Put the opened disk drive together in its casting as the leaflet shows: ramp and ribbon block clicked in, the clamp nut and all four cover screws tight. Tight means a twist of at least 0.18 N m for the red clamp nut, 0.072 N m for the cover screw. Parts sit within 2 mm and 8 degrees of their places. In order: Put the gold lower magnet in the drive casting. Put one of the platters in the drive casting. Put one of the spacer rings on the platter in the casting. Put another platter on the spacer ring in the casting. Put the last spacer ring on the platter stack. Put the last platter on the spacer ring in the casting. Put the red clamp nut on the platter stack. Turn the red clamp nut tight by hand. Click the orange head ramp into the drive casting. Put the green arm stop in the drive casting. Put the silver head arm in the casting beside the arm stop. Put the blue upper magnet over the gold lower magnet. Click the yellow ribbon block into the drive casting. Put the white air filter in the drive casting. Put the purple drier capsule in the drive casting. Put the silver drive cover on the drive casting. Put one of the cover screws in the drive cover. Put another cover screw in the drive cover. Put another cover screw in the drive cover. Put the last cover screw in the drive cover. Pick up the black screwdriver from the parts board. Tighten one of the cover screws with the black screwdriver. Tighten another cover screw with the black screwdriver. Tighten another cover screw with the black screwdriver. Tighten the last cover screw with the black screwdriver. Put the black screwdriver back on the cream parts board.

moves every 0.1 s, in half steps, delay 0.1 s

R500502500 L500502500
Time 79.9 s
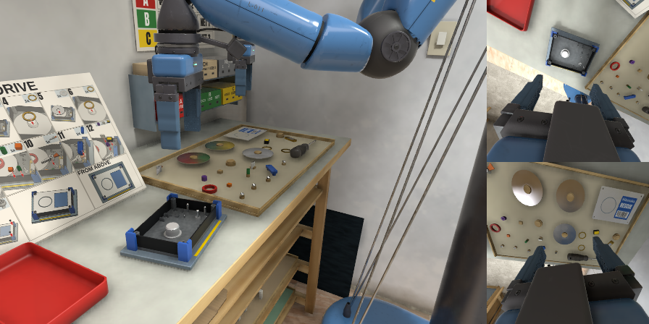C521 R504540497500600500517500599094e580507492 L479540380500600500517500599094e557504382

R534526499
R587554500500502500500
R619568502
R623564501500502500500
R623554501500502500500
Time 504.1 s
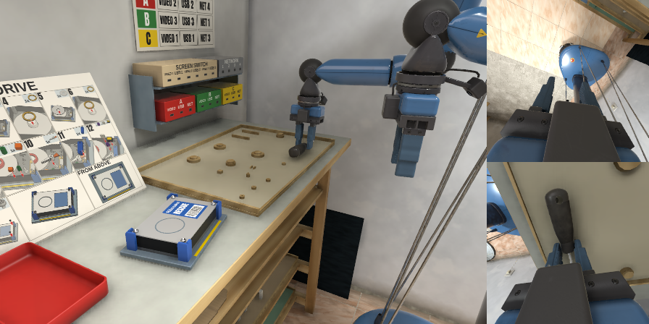C521 R553584502497600495413500550027e629514479 L573554382500600500528500596050e650504360

R500506500500500500515
R500508500500500500509
hold
hold
R500500500
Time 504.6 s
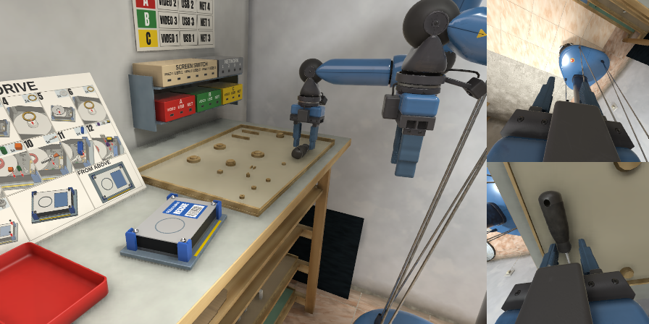C521 R553584502497600495413500550042e629514479 L573554382500600500528500596050e650504360

R501486502
R503472501
R503462501
R500450500503500497500
R500438500505500496500
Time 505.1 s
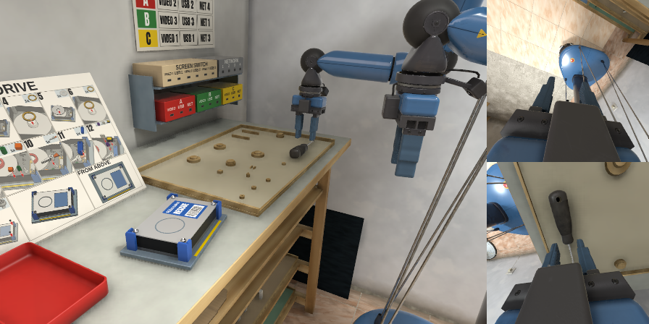C521 R553576503497600496413500550036e630514479 L573554382500600500528500596050e650504360

R500442500505500496500
R500460500505500496500
R500480500
R500496500
hold
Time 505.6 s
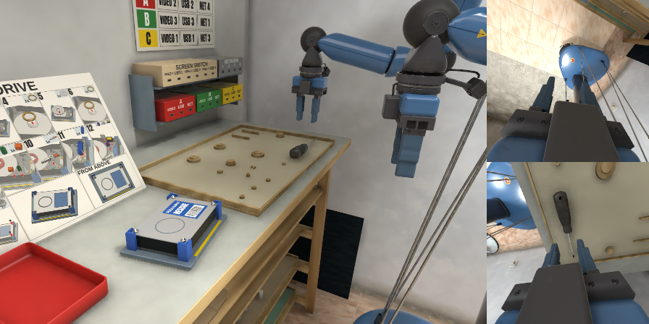C521 R553562503500600500413500550036e629514478 L573554382500600500528500596050e650504360

hold
hold
hold
hold
R500508500
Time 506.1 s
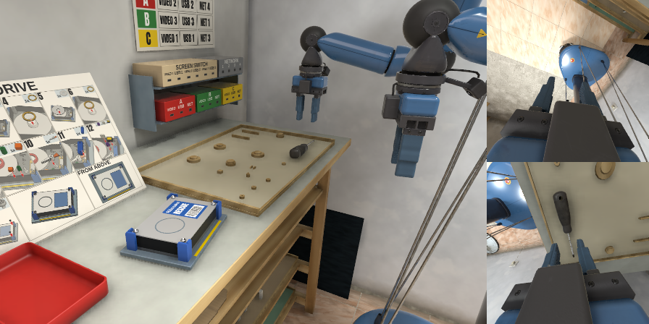C521 R553562503500600500413500550036e629514478 L573554382500600500528500596050e650504360

hold
hold
hold
hold
hold
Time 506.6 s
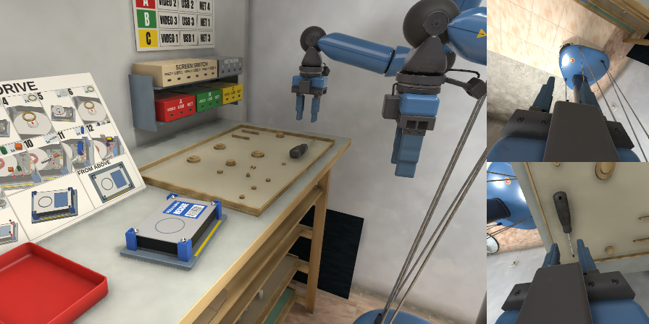C521 R553562503500600500413500550036e629514478 L573554382500600500528500596050e650504360

done
